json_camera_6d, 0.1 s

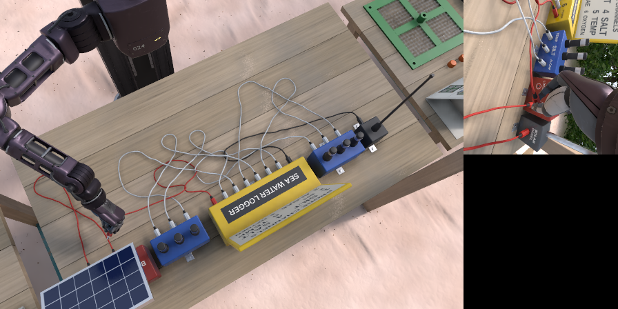R -347 214 1105, -28 79 55, 96 23 17, 2, tips 13 30 105, 13 51 106, 6 38 53, -9 35 47, -18 35 43. Base. Camera 1231, 6 -31 -95
{"arm": {"position": [-0.347, 0.214, 1.105], "rotation": [-0.007, -0.571, 0.821, 0.959, 0.229, 0.168], "gripper": 0.002, "thumb": [0.013, 0.030, 0.105], "index": [0.013, 0.051, 0.106], "middle": [0.006, 0.038, 0.053], "ring": [-0.009, 0.035, 0.047], "little": [-0.018, 0.035, 0.043]}, "base": [0.000, 0.000, 0.000]}

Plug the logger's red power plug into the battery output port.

{"arm": {"position": [-0.346, 0.218, 1.102], "rotation": [-0.232, -0.557, 0.798, 0.965, -0.028, 0.260], "gripper": 0.000, "thumb": [0.015, 0.053, 0.094], "index": [0.018, 0.027, 0.095], "middle": [0.005, 0.038, 0.053], "ring": [-0.009, 0.036, 0.047], "little": [-0.018, 0.035, 0.042]}, "base": [0.000, 0.000, 0.000]}
